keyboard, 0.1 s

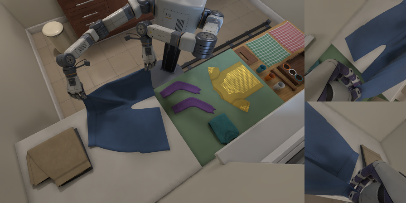R -398 811 359, 3 99 -15, 22 -15 -96, 1, tips 18 43 123, 23 59 126, 4 58 125, -12 52 122, -28 53 109. L -14 753 536, 0 100 0, -22 0 97, 0, tips 18 -46 122, 23 -60 126, 4 -54 124, -12 -51 121, -28 -53 109. Base. Camera 914, 3 93 37, 100 -3 0

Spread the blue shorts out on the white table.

R> d2 r5 s7 k1 x1 L> d3 r11 s13
